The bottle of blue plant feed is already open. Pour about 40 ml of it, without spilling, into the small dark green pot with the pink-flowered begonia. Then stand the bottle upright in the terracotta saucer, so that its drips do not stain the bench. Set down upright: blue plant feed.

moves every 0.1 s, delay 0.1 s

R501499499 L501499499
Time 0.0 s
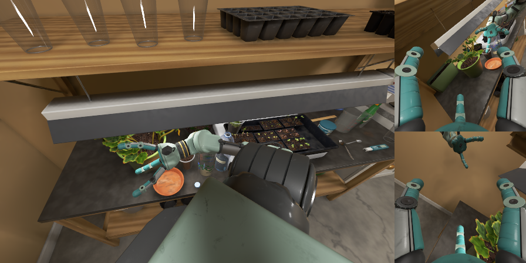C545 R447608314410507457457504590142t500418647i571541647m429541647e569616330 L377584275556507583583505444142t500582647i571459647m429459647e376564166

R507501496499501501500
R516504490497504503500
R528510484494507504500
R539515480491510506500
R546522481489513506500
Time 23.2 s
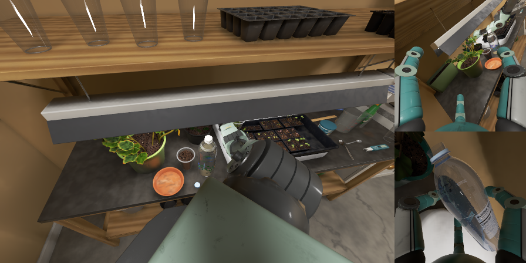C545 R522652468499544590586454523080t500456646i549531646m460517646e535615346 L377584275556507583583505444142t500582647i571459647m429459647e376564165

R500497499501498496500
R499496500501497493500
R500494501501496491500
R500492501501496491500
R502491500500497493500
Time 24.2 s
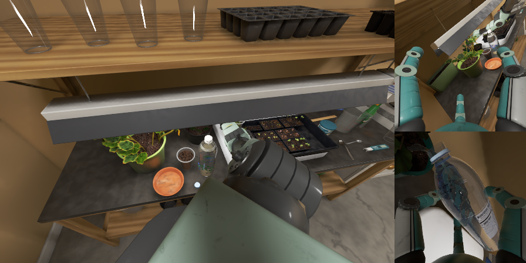C545 R522650469499544590577443528079t500457646i549531646m461515646e537613348 L377584275556507583583505444142t500582647i571459647m429459647e376564165

hold
hold
hold
hold
hold
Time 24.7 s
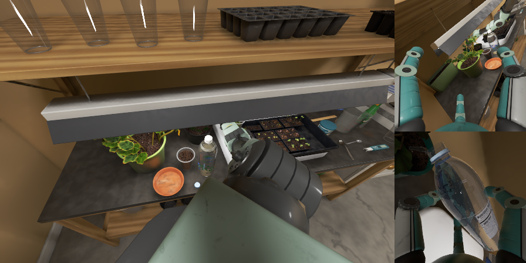C545 R522650469499544590577443528079t500457646i549531646m461515646e537613348 L377584275556507583583505444142t500582647i571459647m429459647e376564165

hold
hold
R500497499501500499500
R500497499501501498500
hold
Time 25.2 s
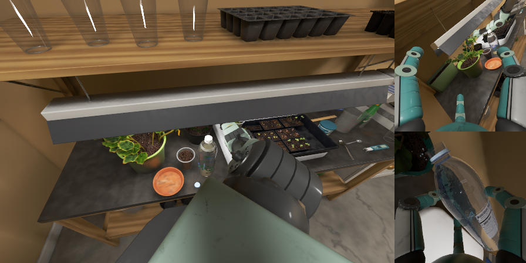C545 R522650469499543590577443528079t500457646i549531646m461515646e537613348 L377584275556507583583505444142t500582647i571459647m429459647e376564165

hold
hold
hold
hold
R500497498500500499500
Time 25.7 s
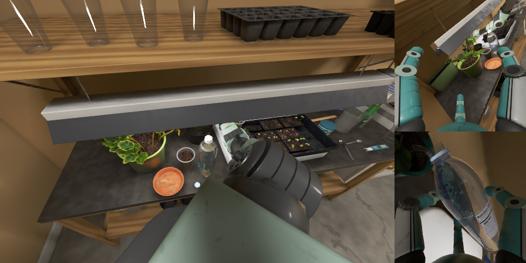C545 R522650469501543590576442527079t500457646i549531646m461515646e536614348 L377584275556507583583505444142t500582647i571459647m429459647e376564165

hold
R500497498
hold
hold
hold
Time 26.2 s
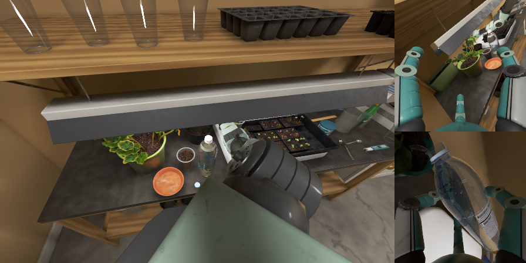C545 R522650469501543590576441527079t500457646i549531646m461515646e536614348 L377584275556507583583505444142t500582647i571459647m429459647e376564165

hold
hold
hold
R500496498
hold
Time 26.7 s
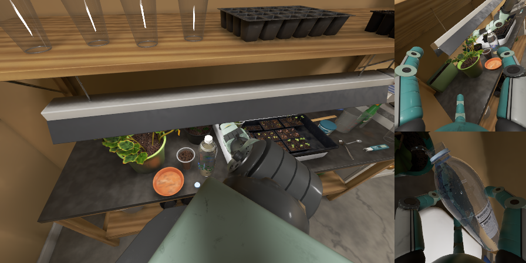C545 R522650469501543590576441527079t500457646i549531646m461515646e536614348 L377584275556507583583505444142t500582647i571459647m429459647e376564165

hold
R501497498500500499500
hold
hold
R500497498501500500500
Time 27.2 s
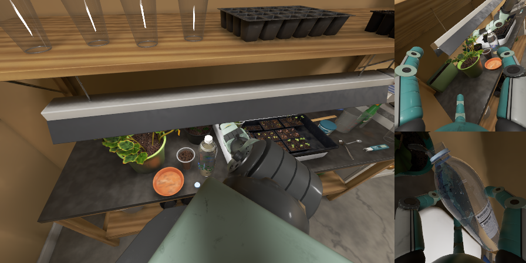C545 R522650469501543590576441528079t500457646i549530646m461515646e536614348 L377584275556507583583505444142t500582647i571459647m429459647e376564165

R500501497500502505500
R500504495500504509500
R500505494500505511500
R501503494500505510500
R502499495500504508500
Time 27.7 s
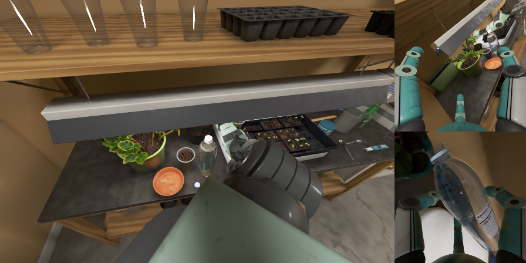C545 R522652468501543590582448524079t500457646i549530646m461515646e535615347 L377584275556507583583505444142t500582647i571459647m429459647e376564165

R503497496500503506500
hold
hold
hold
hold
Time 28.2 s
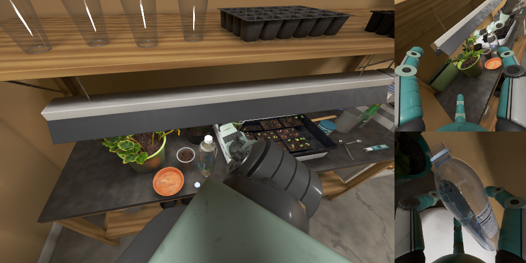C545 R523652468501544590586454522079t500457646i549531646m461515646e535616346 L377584275556507583583505444142t500582647i571459647m429459647e376564165

hold
hold
hold
hold
hold
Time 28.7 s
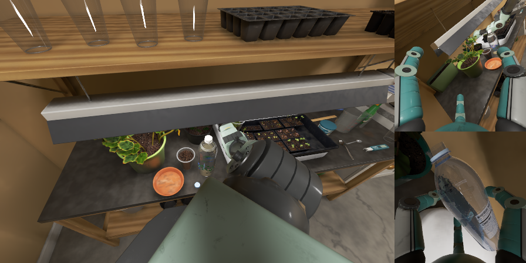C545 R523652468501544590586454522079t500457646i549531646m461515646e535616346 L377584275556507583583505444142t500582647i571459647m429459647e376564165

hold
hold
hold
hold
hold
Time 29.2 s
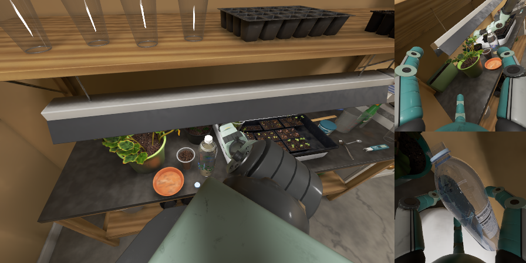C545 R523652468501544590586454522079t500457646i549531646m461515646e535616346 L377584275556507583583505444142t500582647i571459647m429459647e376564165

hold
hold
hold
hold
hold
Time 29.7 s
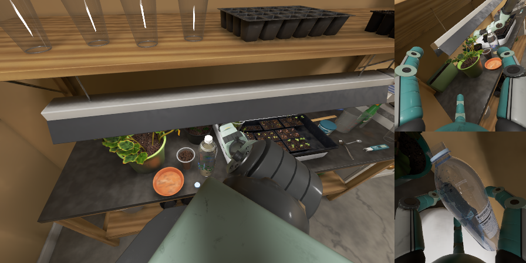C545 R523652468501544590586454522079t500457646i549531646m461515646e535616346 L377584275556507583583505444142t500582647i571459647m429459647e376564165

hold
hold
hold
hold
hold
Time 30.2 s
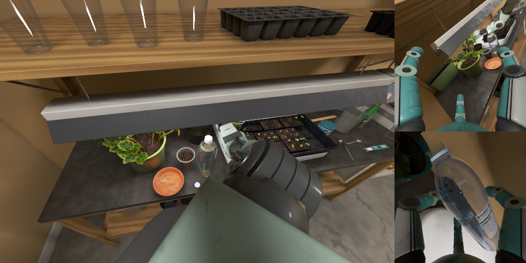C545 R523652468501544590586454522079t500457646i549531646m461515646e535616346 L377584275556507583583505444142t500582647i571459647m429459647e376564165

hold
hold
hold
hold
hold
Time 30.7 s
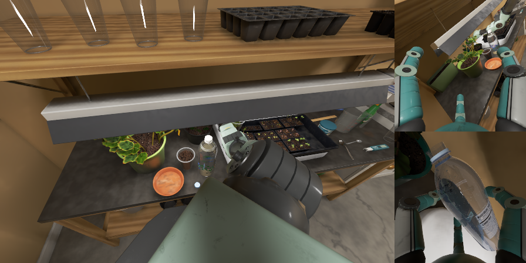C545 R523652468501544590586454522079t500457646i549531646m461515646e535616346 L377584275556507583583505444142t500582647i571459647m429459647e376564165

hold
hold
hold
hold
hold
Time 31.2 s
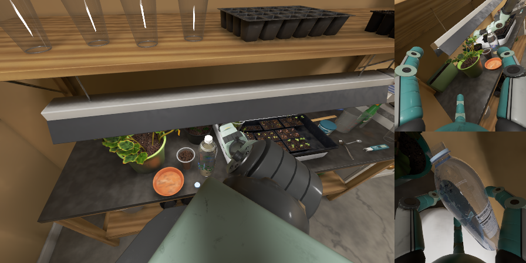C545 R523652468501544590586454522079t500457646i549531646m461515646e535616346 L377584275556507583583505444142t500582647i571459647m429459647e376564165

hold
hold
hold
Rt500509498i479485498m513500498
hold
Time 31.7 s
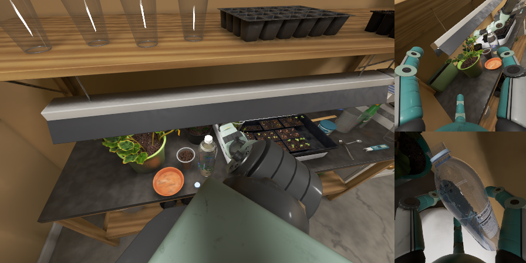C545 R523652468501544590586454522079t500457646i549531646m461514646e535616346 L377584275556507583583505444142t500582647i571459647m429459647e376564165

hold
hold
hold
hold
hold
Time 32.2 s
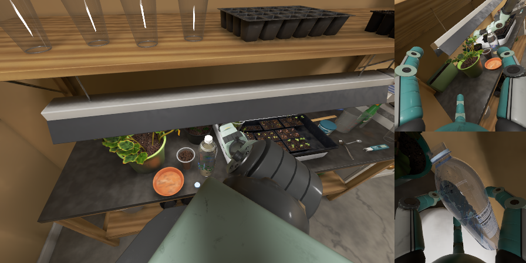C545 R523652468501544590586454522078t500458646i549531646m462513645e535616346 L377584275556507583583505444142t500582647i571459647m429459647e376564165

hold
hold
hold
hold
hold
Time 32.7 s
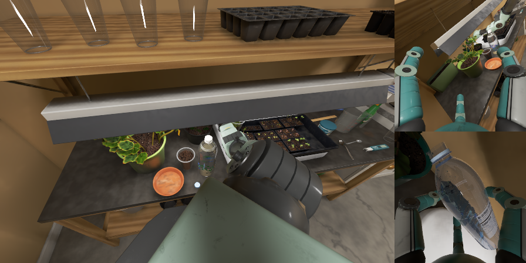C545 R523652468501544590586454522077t500458646i549531646m462513645e535616346 L377584275556507583583505444142t500582647i571459647m429459647e376564165

hold
hold
hold
hold
hold
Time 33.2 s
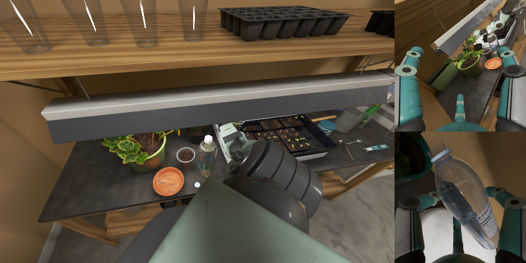C545 R523652468501544590586454522077t500458646i549531646m462513645e535616346 L377584275556507583583505444142t500582647i571459647m429459647e376564165

hold
hold
hold
hold
hold
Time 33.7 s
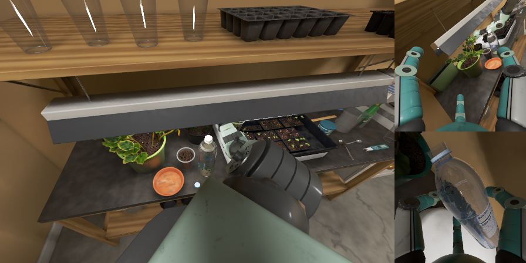C545 R523652468501544590586454522077t500458646i549531646m462512645e535616346 L377584275556507583583505444142t500582647i571459647m429459647e376564165

hold
hold
hold
hold
hold
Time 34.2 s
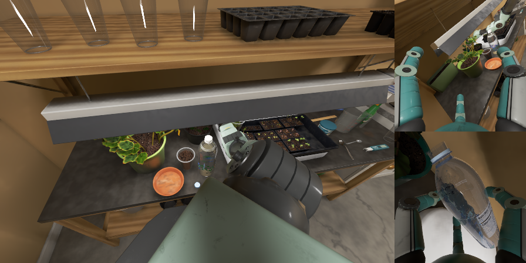C545 R523652468501544590586454522077t500458646i549531646m462512645e535616346 L377584275556507583583505444142t500582647i571459647m429459647e376564165

hold
hold
hold
hold
hold
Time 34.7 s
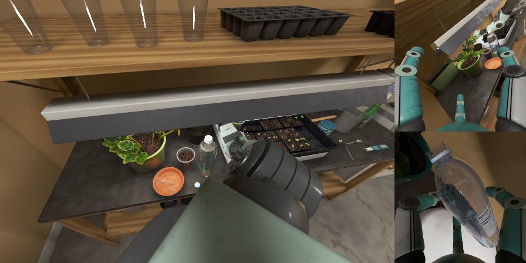C545 R523652468501544590586454522076t500458646i549531646m462512645e535616346 L377584275556507583583505444142t500582647i571459647m429459647e376564165

hold
hold
hold
hold
hold
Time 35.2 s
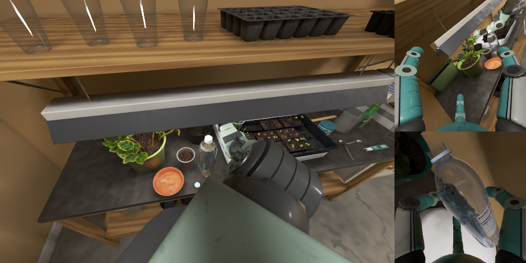C545 R523652468501544590586454522076t500458646i549531646m462512645e535616346 L377584275556507583583505444142t500582647i571459647m429459647e376564165

hold
hold
hold
hold
hold
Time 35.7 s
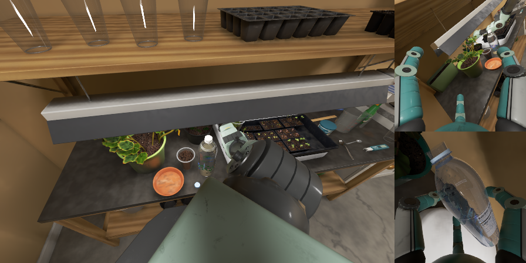C545 R523652468501544590586454522076t500458646i549531646m463512645e535616346 L377584275556507583583505444142t500582647i571459647m429459647e376564165

hold
hold
hold
hold
hold
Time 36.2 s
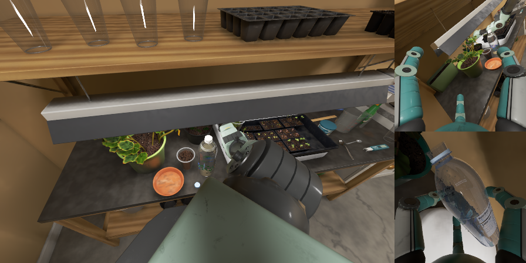C545 R523652468501544590586454522076t500458646i549531646m463512645e535616346 L377584275556507583583505444142t500582647i571459647m429459647e376564165

hold
hold
hold
hold
hold
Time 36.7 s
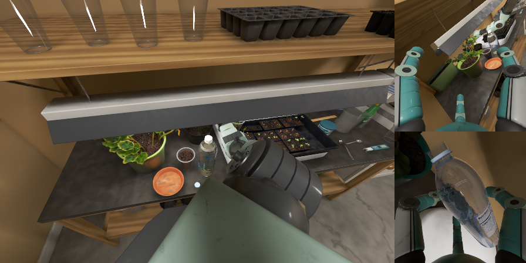C545 R523652468501544590586454522076t500458646i549531646m463512645e535616346 L377584275556507583583505444142t500582647i571459647m429459647e376564165

hold
hold
hold
hold
hold
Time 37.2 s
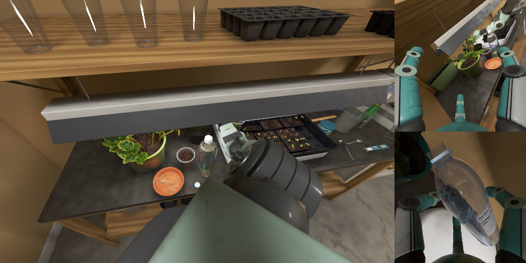C545 R523652468501544590586454522076t500459646i549531646m463512645e535616346 L377584275556507583583505444142t500582647i571459647m429459647e376564165

hold
hold
hold
hold
hold
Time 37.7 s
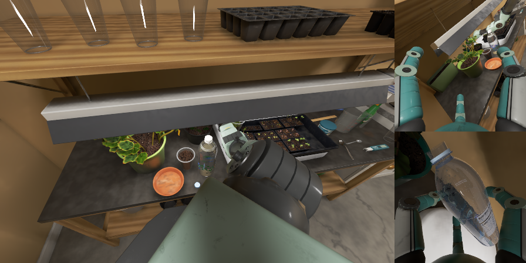C545 R523652468501544590586454522076t500459646i549531646m463511645e535616346 L377584275556507583583505444142t500582647i571459647m429459647e376564165

hold
hold
hold
hold
hold
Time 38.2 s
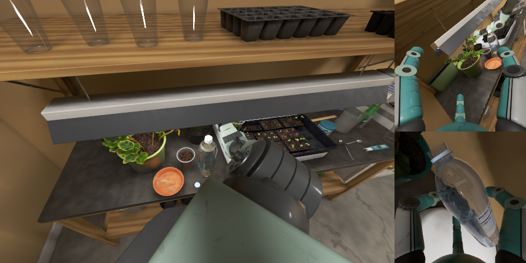C545 R523652468501544590586454522076t500459646i549531646m463511645e535616346 L377584275556507583583505444142t500582647i571459647m429459647e376564165

hold
hold
hold
hold
hold
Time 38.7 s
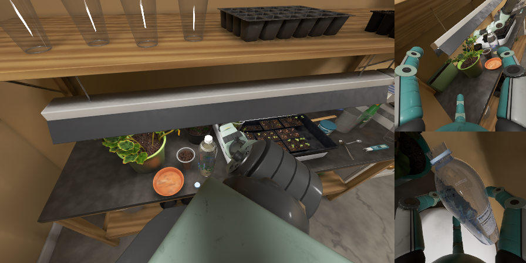C545 R523652468501544590586454522076t500459646i549531646m463511645e535616346 L377584275556507583583505444142t500582647i571459647m429459647e376564165

hold
hold
hold
hold
hold
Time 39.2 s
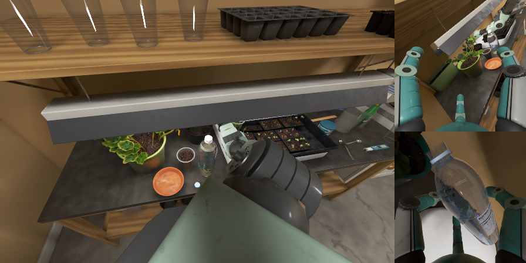C545 R523652468501544590586454522076t500459646i549531646m463511645e535616346 L377584275556507583583505444142t500582647i571459647m429459647e376564165

hold
hold
hold
hold
hold
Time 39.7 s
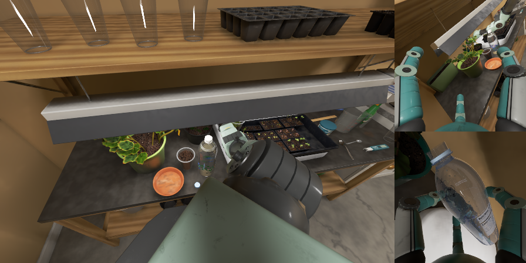C545 R523652468501544590586454522076t500459646i549531646m463511645e535616346 L377584275556507583583505444142t500582647i571459647m429459647e376564165

hold
hold
hold
hold
hold
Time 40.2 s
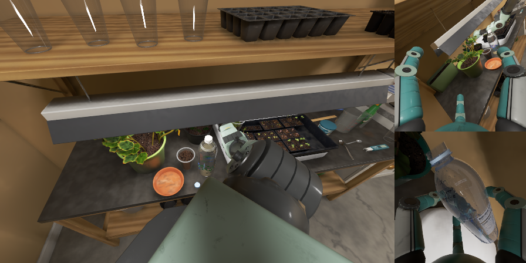C545 R523652468501544590586454522076t500459646i549531646m463511645e535616346 L377584275556507583583505444142t500582647i571459647m429459647e376564165

hold
hold
hold
hold
hold
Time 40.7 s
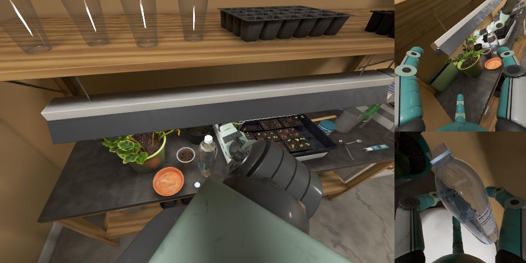C545 R523652468501544590586454522076t500459646i549531646m463511645e535616346 L377584275556507583583505444142t500582647i571459647m429459647e376564165

hold
hold
hold
hold
hold
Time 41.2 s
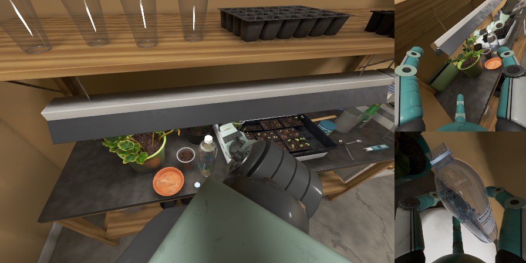C545 R523652468501544590586454522076t500459646i549531646m463511645e535616346 L377584275556507583583505444142t500582647i571459647m429459647e376564165

hold
hold
hold
hold
hold
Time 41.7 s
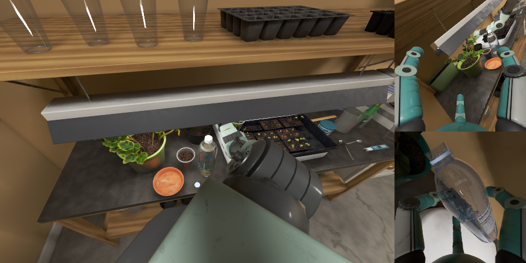C545 R523652468501544590586454522076t500459646i549531646m463511645e535616346 L377584275556507583583505444142t500582647i571459647m429459647e376564165

hold
hold
R505492498500500500500
R509487497500500501500
R516480495501499503500
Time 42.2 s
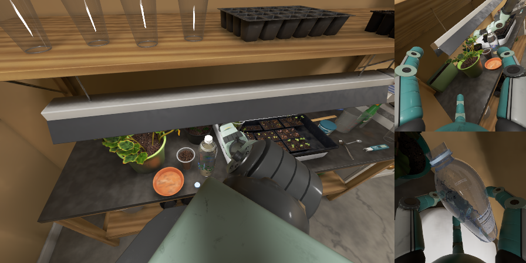C545 R524651468501544590586454522076t500459646i549531646m463511645e535616346 L377584275556507583583505444142t500582647i571459647m429459647e376564165

R519475493502499504500e529499495
R522469490503498505500e535499491
R521464486504497505500e538500488
R520462479506496506500e538504481
R517460474508496506500e539506476
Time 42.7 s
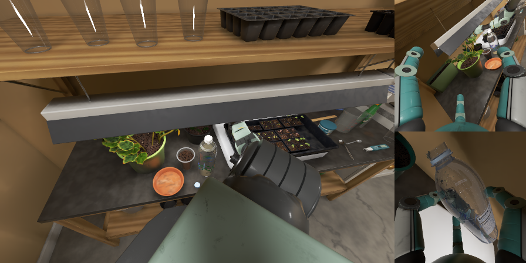C545 R532640465496541591589460522076t500459646i549531646m463511645e547616343 L377584275556507583583505444142t500582647i571459647m429459647e376564165

R515462467510495506500e538510470
R513463462511494506500
R512466455512494507500
R511467451512493508500
R511473445512492508500
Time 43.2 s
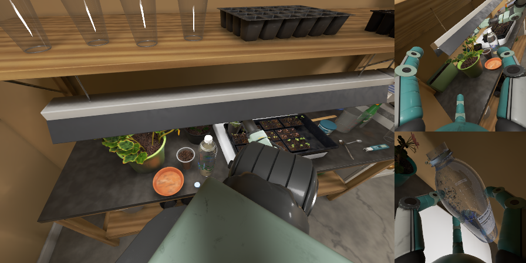C545 R537625450485527595591466524076t500459646i549532646m463511645e565620329 L377584275556507583583505444142t500582647i571459647m429459647e375564165

R511477443511492507500
R511484444510492507500
R509489449508493506500
R507493460506494505500
R505496470504496503500
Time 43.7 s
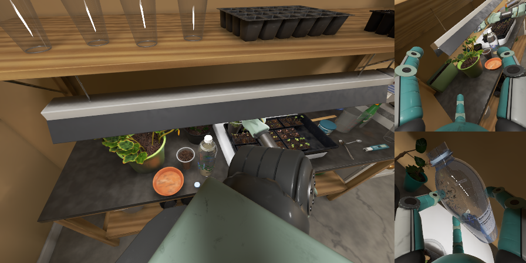C545 R541617428472511595591472530076t500459646i549532646m463511645e579623308 L376584275556507583583505444142t500582647i571459647m429459647e375564165

R503497483503498502500
hold
R501498497
hold
hold
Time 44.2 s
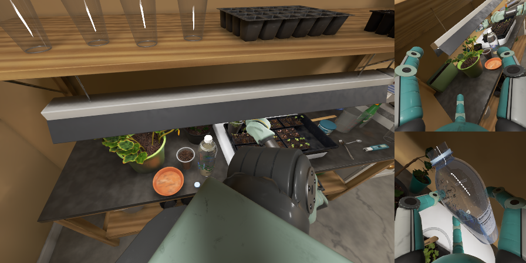C545 R542616422469508595591474532076t500459645i549532646m463511645e582622301 L376584276556507583583505444142t500582647i571459647m429459647e375564166

hold
hold
R500499499
hold
hold
